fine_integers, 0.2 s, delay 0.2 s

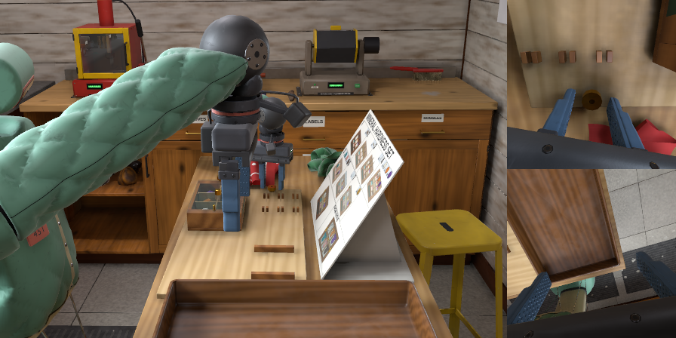R 631 -376 315, 0 0 -100, 0 -100 0, 110. L 623 431 32, 0 0 -100, -98 20 0, 42. Camera 730 -1106 628, -10 94 -34, 100 10 -1
63139,-37637,31539,31396,-1,-35,11000,62260,43092,3211,-19914,24283,-8,4185

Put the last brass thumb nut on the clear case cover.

63110,-37664,31545,31396,-13,-23,11000,62234,43042,2669,-19910,24283,-22,185
